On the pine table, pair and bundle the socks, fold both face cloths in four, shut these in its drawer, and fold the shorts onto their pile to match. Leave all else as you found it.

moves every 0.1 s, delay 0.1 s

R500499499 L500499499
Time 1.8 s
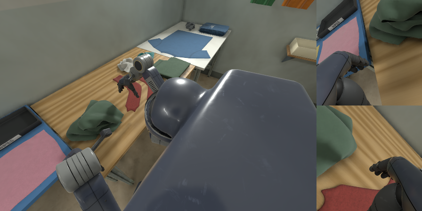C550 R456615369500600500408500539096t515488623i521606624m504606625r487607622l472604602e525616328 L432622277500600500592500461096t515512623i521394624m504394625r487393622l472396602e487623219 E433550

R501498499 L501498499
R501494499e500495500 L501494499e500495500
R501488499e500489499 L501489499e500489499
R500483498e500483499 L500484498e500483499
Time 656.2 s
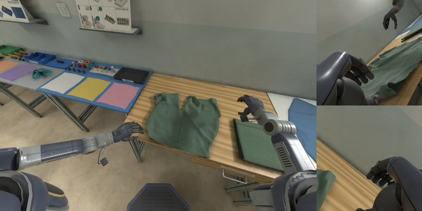C549 R620624356507585553511447584060t515509624i521584625m504584625r488585622l472587609e609606230 L473642322560574530434567466031t515476624i521430625m504430625r488430622l472428609e377574264 E500549

R502499494499501500500 L501500498 B502499504
L501499499
R500499498
hold
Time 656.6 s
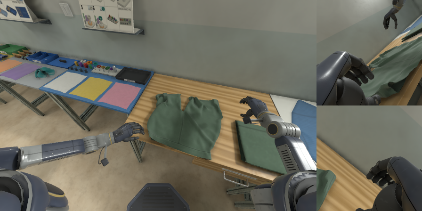C549 R621624354508585552512447584060t515509624i521584625m504584625r488585622l472587609e609606228 L474643321560574530434567467031t515476624i521430625m504430625r488430622l472428609e378574265 E500549

hold
hold
E498500
E483501
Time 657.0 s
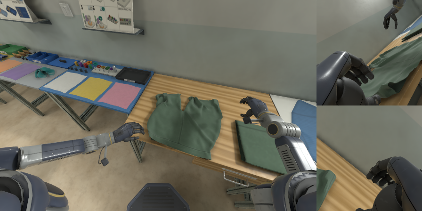C549 R621624354508585552512447584060t515509624i521584625m504584625r488585622l472587609e609606228 L474642321560574530434567467031t515476624i521430625m504430625r488430622l472428609e378574265 E500549

E455503
E423506
E400508
E395509
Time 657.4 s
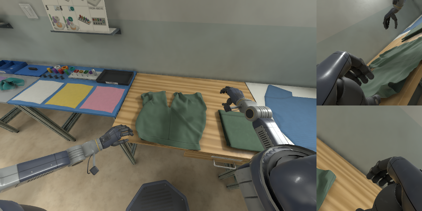C550 R583623383493585552489447584060t515509624i521584625m504584625r488585622l472587609e606605259 L450642311549574545445567450031t515476624i521430625m504430625r488430622l472428609e373573230 E484550

E410508
E442505
hold
hold
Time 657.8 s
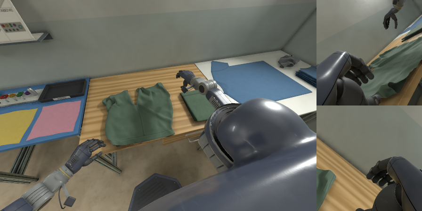C551 R532623401478585548463447577060t515509624i521584625m504584625r488585622l472587609e592605290 L428642292533574558464567435031t515476624i521430625m504430625r488430622l472428609e379573191 E466552

hold
hold
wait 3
L500499498 B501499500
L500499496 B503498501
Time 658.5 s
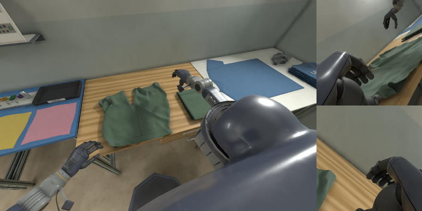C552 R530623401477585547463447576060t515509624i521584625m504584625r488585622l472587609e591605291 L427642291533574559464567435031t515476624i521430625m504430625r488430622l472428609e380573190 E466552

L501500494 B504496501
L501500493 B506495502
L501499491500501500500 B508494502
L500500489 B509493503
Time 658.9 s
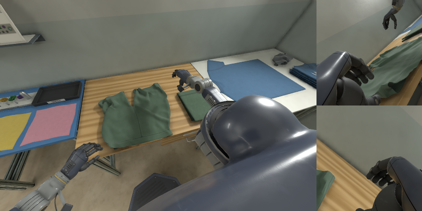C551 R530623402477585547463447576060t515509624i521584625m504584625r488585622l472587609e591605292 L427641288533574558464567435031t515476624i521430625m504430625r488430622l472428609e380572188 E466552

L500500488 B510491503
L500499487 B511491503
L501499487500501500500 B512491503
L500500486 B512491503
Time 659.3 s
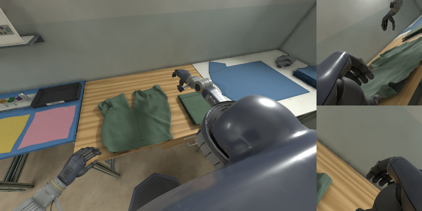C552 R530623402477585547463447576060t515509624i521584625m504584625r488585622l472587609e591605290 L427641283533574558464567435031t515476624i521430625m504430625r488430622l472428609e381570184 E466552

L500500486500501500500 B511491503
L500500487 B510491503
L500500488 B510492503
L500499490500501500500 B509493503
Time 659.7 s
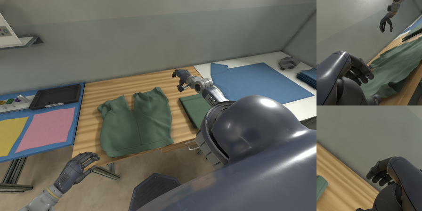C552 R530623401477585547463447576060t515509624i521584625m504584625r488585622l472587609e591605290 L427642278534574558463567436031t515476624i521430625m504430625r488430622l472428609e382568181 E466552

L500500491 B508494502
L500500493 B506495501
L500499495 B504497501
L500499496
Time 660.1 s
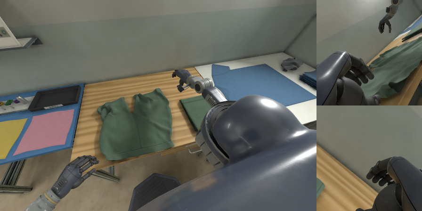C552 R530623401477585547463447576060t515509624i521584625m504584625r488585622l472587609e591605291 L427641274534574558463567436031t515476624i521430625m504430625r488430622l472428609e382566179 E466552

hold
hold
hold
hold
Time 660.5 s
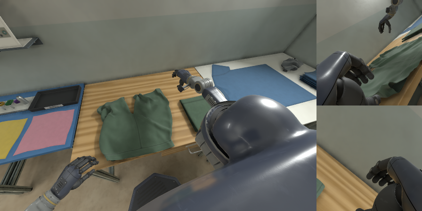C551 R530623402477585547463447576060t515509624i521584625m504584625r488585622l472587609e591605291 L427641274534574558463567436031t515476624i521430625m504430625r488430622l472428609e383566180 E466552

hold
hold
hold
R497504499500497500500t500504500i500498500m500499500r500496500l500496500
R492510499501494500500t501513499i500494500m500497500
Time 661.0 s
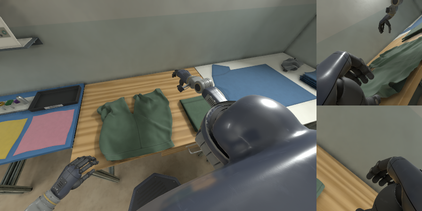C552 R530623402477585547463447576060t515509624i521584625m504584625r488585622l472587609e591605291 L427641274534574558463567436031t515476624i521430625m504430625r488430622l472428609e382566180 E466552

R487516500501491501500t500504500i500498500m500499500e508485510
R485521500501488501500t500512499i500493500m500496500e503489513
R486523501501486501500t499496500i500500501m500498500e493504510
R485522501501486501500i500501500
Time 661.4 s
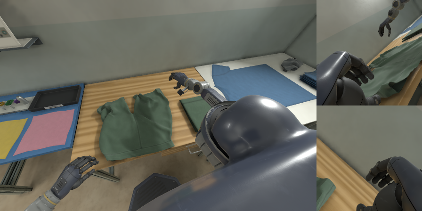C552 R524630402470584545453446570048t515518624i521580625m504582625r488581622l472583609e593600295 L427641274534574558463567436031t515476624i521430625m504430625r488430622l472428609e382566180 E466552

R484520501502485501500t500493501
R485521500502484502500
R487520500501484502500
R489519501501484501500
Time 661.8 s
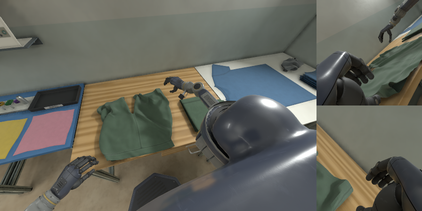C552 R517640402459583538439444557052t515514624i521580625m504581625r488581622l472583609e583610298 L427641274534574558463567436031t515476624i521430625m504430625r488430622l472428609e382566180 E466552

R491517502502489501500
R492516501
R493515500500499500500e493501505
R494512501
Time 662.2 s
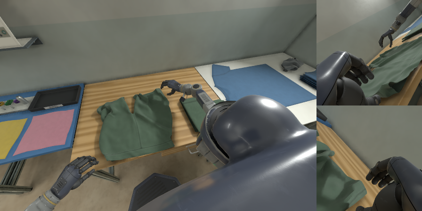C552 R512648403452582532432442545052t515513625i521581625m504581625r488581622l472583609e576612303 L427641274534574558463567436031t515476624i521430625m504430625r488430622l472428609e383566179 E466552

R497509501
R498506500
R499503500
hold
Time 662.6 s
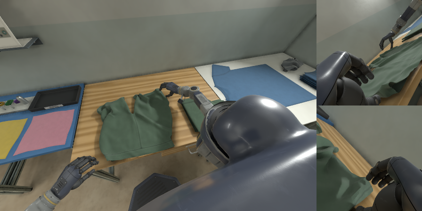C552 R510653403452582531432442545052t515514625i521581625m504581625r488581622l472583609e574613305 L427642274534574558463567436031t515476624i521430625m504430625r488430622l472428609e383566180 E466552

hold
R498501499t500498500
R495501499
R491502499
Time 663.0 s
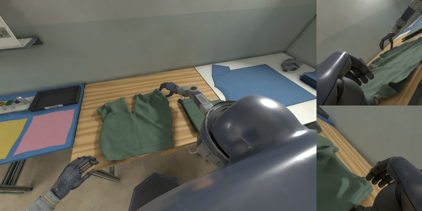C551 R510653404452582532432443545051t515515625i521581625m504581625r488581622l472583609e574613305 L427642274534574558463567436031t515476624i521430625m504430625r488430622l472428609e382566180 E466552

R488502499t500497500
R486502499
R486502499
R489503499t501496500
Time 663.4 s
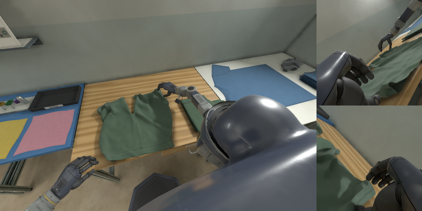C551 R506653404452582531432443545051t514515624i521581625m504581625r488581622l472583609e572613306 L427642274534574558463567436031t515476624i521430625m504430625r488430622l472428609e382566180 E466552

R492503499
hold
Rt502496500
Rt502496500
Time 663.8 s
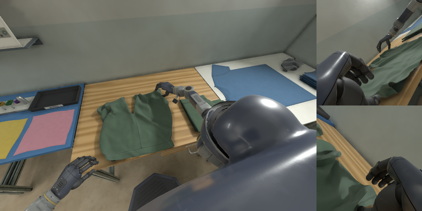C551 R503653404452582532432443545052t514514624i521581625m504581625r488581622l472583609e571614307 L427642274534574558463567436031t515476624i521430625m504430625r488430622l472428609e382566180 E466552

Rt503495500
Rt502502501i500496500m500496500r500496500l500497500
Rt502504501i500495500m500495500r500495500l500496500
Rt501504501i500495500m500495500r500495500l500496500
Rt501503500i500495500m500495500r500495500l500496500
Rt500503500i500495500m500495500r500495500l500496500
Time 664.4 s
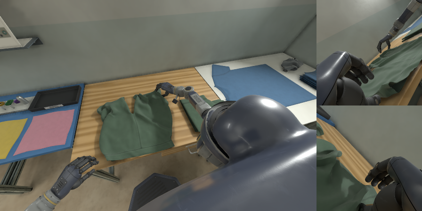C551 R502653404452582531432443545041t515519624i521576625m504576625r488576622l472579609e571614307 L427642274534574558463567436031t515476624i521430625m504430625r488430622l472428609e382566180 E466552

Rt500503500i500496500m500495500r500494500l500496500
Rt500503500i500496500m500495500r500494500l500496500
Rt500504500i500496500m500495500r500494500l500496500
Rt500504500i500496500m500495500r500494500l500495500
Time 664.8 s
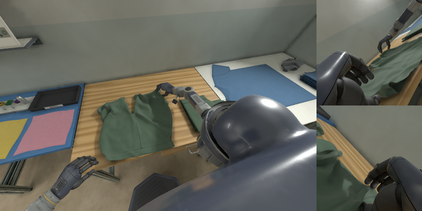C552 R502654403452582531432443545032t515522624i521570625m504569625r488569622l472573609e571614307 L427642274534574558463567436031t515476624i521430625m504430625r488430622l472428609e383566180 E466552

Rt500504500i500496500m500495500r500494500l500495500
Rt500504500i500496500m500495500r500494500l500495500
Rt500504500i500496500m500495500r500494500l500495500
Rt500504500i500496500m500495500r500494500l500494500
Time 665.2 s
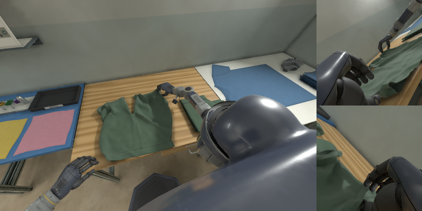C552 R502654404452582531432442545022t515527624i521565625m504563625r488561622l472567609e571614307 L427642274534574558463567436031t515476624i521430625m504430625r488430622l472428609e383566180 E466552

Rt500505500i500495500m500495500r500494500l500494500
Rt500505500i500495500m500495500r500494500l500494500
Rt500505500i500495500m500495500r500494500l500494500
Rt500505500i500495500m500495500r500494499l500494500
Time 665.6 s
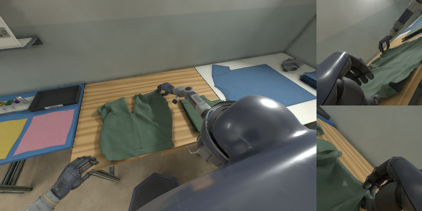C552 R502654404452582531432442545009t515533624i521559625m504556626r488553622l472559610e571614307 L427642274534574558463567436031t515476624i521430625m504430625r488430622l472428609e383566180 E466552

Rt500505500i500495500m500495500r500494499l501494500
Rt500506500i500495500m500494500l501494500
Rt500506500i500494500m500494500r500498500l500494500
Rt500506499i500494499m500495499
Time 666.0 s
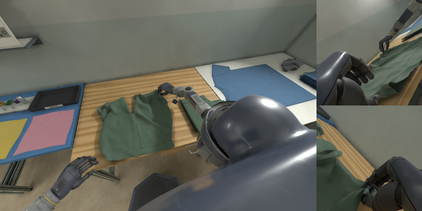C552 R502654404452582531432442545000t515537625i521554626m504551626r488547621l473552610e571614307 L427642274534574558463567436031t515476624i521430625m504430625r488430622l472428609e383566180 E466552

Rt500508499i500493498
Rt501507499i500496499m500498499
Rt502518493i499490496m500495497
Rt504530486i498483493m501490495
Rt505538479i497478489m501488493
Ri498478490
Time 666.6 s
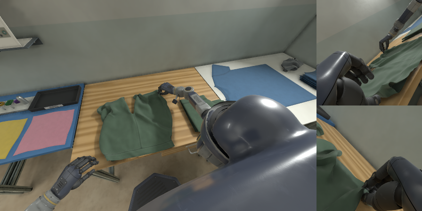C552 R502654404452582531432442545000t514539625i520552626m504549626r488547621l472549610e571614307 L427642274534574558463567436031t515476624i521430625m504430625r488430622l472428609e383566180 E466552

Rt506538481
hold
Rt504538480
hold
Rm497487493
hold
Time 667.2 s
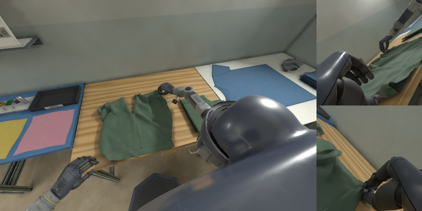C552 R502654404452582531432442545000t516539625i522551626m508550627r488547621l472549610e571614307 L427642274534574558463567436031t515476624i521430625m504430625r488430622l472428609e383566180 E466552

hold
hold
hold
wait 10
R501495499
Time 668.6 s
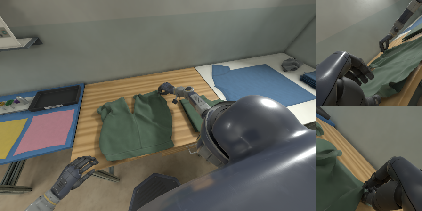C552 R502654404452582531432442545000t515540625i522551626m505549626r488547621l472549610e571614307 L427642274534574558463567436031t515476624i521430625m504430625r488430622l472428609e383566180 E466552

R502491500
R504486501
R507484501e510492502
R509487501
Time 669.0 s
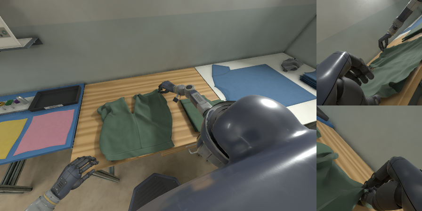C552 R503649404452582531432443545000t515540625i522551626m505549626r488547621l472549610e572613307 L427642274534574558463567436031t515476624i521430625m504430625r488430622l472428609e383566180 E466552

R512492502
R515497501
R519499502
R521499502
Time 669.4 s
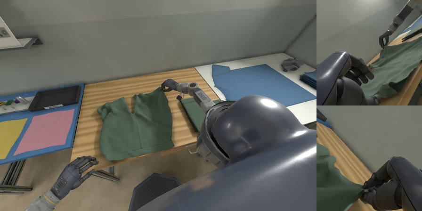C552 R510647405452582531432443545000t515540625i522551626m505549626r488547621l472549610e576611307 L427641274534574558463567436031t515476624i521430625m504430625r488430622l472428609e383566180 E466552

R521499501
R519502500
R516504500
R514508499
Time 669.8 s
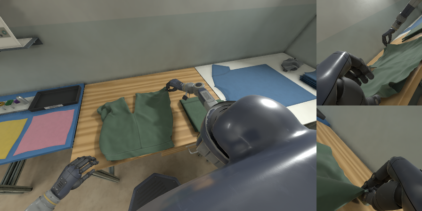C552 R518647406452582532432442545000t515540625i522551626m505549626r488547621l472549610e577610306 L427641274534574558463567436031t515476624i521430625m504430625r488430622l472428609e382566180 E466552

R513511498e501499500
R510510498
R507507499
hold
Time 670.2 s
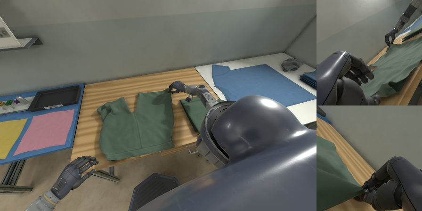C552 R523652405452582531432442545000t515540625i522551626m505549627r488547621l472549610e576611306 L427642274534574558463567436031t515476624i521430625m504430625r488430622l472428609e382566180 E466552

hold
hold
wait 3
R501499500
hold
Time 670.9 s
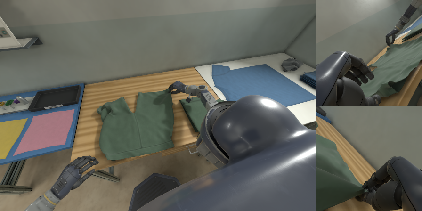C552 R523652405452582531432443545000t515540625i522551626m505549627r488547621l472549610e576611306 L427642274534574558463567436031t515476624i521430625m504430625r488430622l472428609e382566180 E466552

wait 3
Rt504531485i497484493m499492495r500503501l500503500
Rt502510495i498500499m499505498r499511501l498513501
Rt501489499i499516500m499516499r499524502l499519501
Rt501482500i499514499m501519499r500518501l501519500
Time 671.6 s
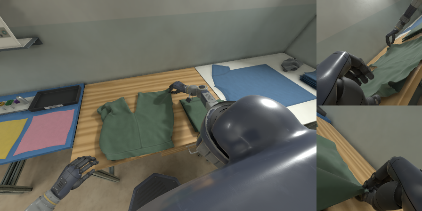C552 R523652406452582531432442545000t514541624i522552626m503551626r487551622l472553610e576611306 L427642274534574558463567436031t515476624i521430625m504430625r488430622l472428609e383566180 E466552

Rt501479501i499518499m501517500r501509499l502511499
Rt500489500i500510499m500508500r501504498l501506499
Rt500497500i500504500m500502500
Rt500501500
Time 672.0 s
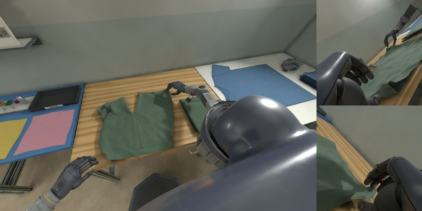C552 R523652406452582531432442545034t515522624i521571625m504571625r488568622l472572610e576611306 L427642274534574558463567436031t515476624i521430625m504430625r488430622l472428609e382566180 E466552

hold
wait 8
R503499499
R508499499
R513499498
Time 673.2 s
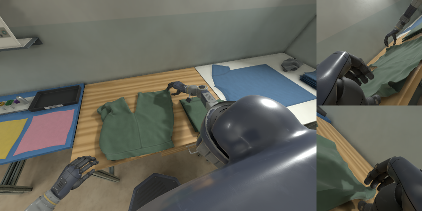C552 R524652405452582531432443545032t515523624i521570625m504571625r488571621l472573610e577610306 L427642274534574558463567436031t515476624i521430625m504430625r488430622l472428609e383566180 E466552

R516498498
R515497497
R511496497
R505492497500500499500
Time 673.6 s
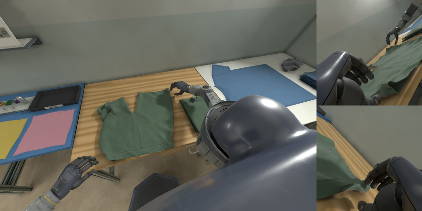C552 R530652405452582532432442545032t515523624i521570625m504571625r488571621l472573610e578610305 L427642274534574558463567436031t515476624i521430625m504430625r488430622l472428609e382566180 E466552

R502487497499500498500
R501480496
R501474497499500499500e513490497
R500477497e512490499
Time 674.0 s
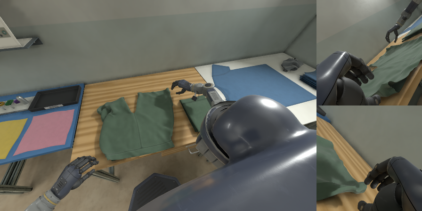C552 R531646404453583531431444546032t515523624i521570625m504571625r488571621l472573610e581609303 L427642274534574558463567436031t515476624i521430625m504430625r488430622l472428609e382566180 E466552

R500484498500500499500
R500492499
hold
R500499499
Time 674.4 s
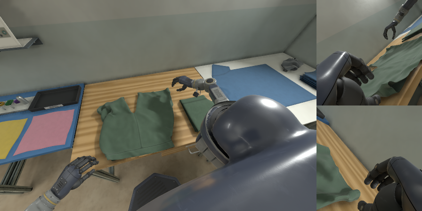C552 R531639403455584530430445546032t515523624i521570625m504571625r488571621l472573610e585605303 L427641274534574558463567436031t515476624i521430625m504430625r488430622l472428609e382566180 E466552

hold
R499498498t500496500i500505500m500505500r500505500l500505500
R495494497499500499500t500487500i500513500m500513500r500513500l500513500
R489489495498499498500t500487500i500513500m500513500r500513500l501511500
R480482492498498496500
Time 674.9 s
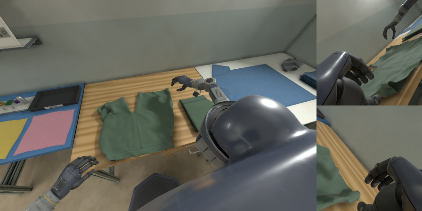C552 R530637403455585529429447547048t515516624i521579625m504579625r488579622l472582610e586604303 L427641274534574558463567436031t515476624i521430625m504430625r488430622l472428609e382566180 E466552

R472477490497498495500l500503499e511484505
R467476488497499495500e511479510
R465478488497499494500
R465482488497498494500
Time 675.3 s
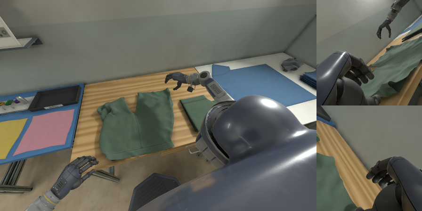C552 R519629399460588525425453547059t515510624i521584625m504584625r488585621l473586609e589598305 L427641274534574558463567436031t515476624i521430625m504430625r488430622l472428609e382566180 E466552

R464487488496498495500
R463493488496499495500e498476522
R462497488497499494500e495475524
R462498488497499494500e490476526
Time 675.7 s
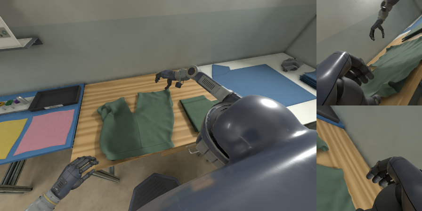C552 R503624394468593519420463548060t515509624i521584625m504584625r488585621l472587609e590588314 L427642274534574558463567436031t515476624i521430625m504430625r488430622l472428609e382566180 E466552

R461499488497500495500e486477527
R461499488497500495500e481477528
R460500487497500495500
R461500488497501495500
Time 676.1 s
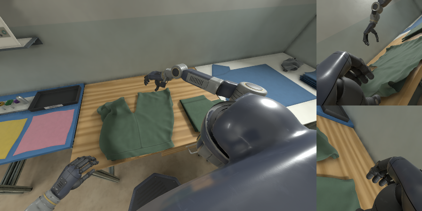C552 R484624388478597513416474548060t515509624i521584625m504584625r488585621l472587609e581575329 L427641274534574558463567436031t515476624i521430625m504430625r488430622l472428609e383566180 E466552

R464501489497501495500
R472501492498500496500
R482501495498500498500e483494511
R492499497
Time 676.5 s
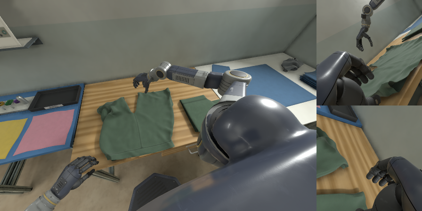C552 R471625384484598510415482550060t515509624i521584625m504584625r488585621l472587609e573572335 L427641274534574558463567436031t515476624i521430625m504430625r488430622l472428609e383566179 E466552

R498499498500500500500
hold
hold
hold
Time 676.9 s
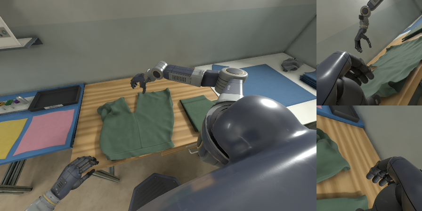C552 R468625383485598509415483550060t515509624i521584625m504584625r488585621l472587609e570571337 L427641274534574558463567436031t515476624i521430625m504430625r488430622l472428609e383566179 E466552

L502500501 B500500502
L504500502500501500500 B501501505
L506499504500502500500 B501502508
L506499506500503500500 B501503511
L508500507500503500500 B502503514
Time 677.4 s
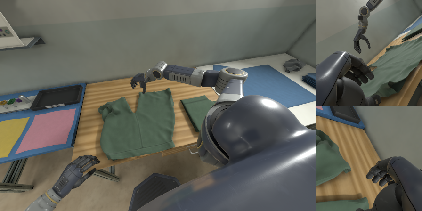C552 R468625383485598509415483550060t515509624i521584625m504584625r488585621l472587609e570571337 L429641275535574557462567436031t515476624i521430625m504430625r488430622l472428609e382566181 E466552

L511500508500503500500 B502503516
L513499510500504500500 B502504518
L514499510500504500500 B503505520
L513500510501504500500 B503505521
